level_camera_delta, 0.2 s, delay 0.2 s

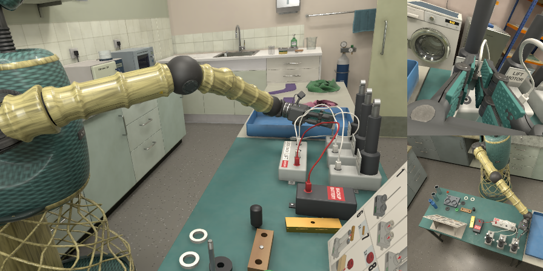R 445 394 1056, 85 18 -49, -50 -1 -87, 13. Camera 519, -3 36 93, 100 9 0

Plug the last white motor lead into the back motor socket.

R501510497500500500487
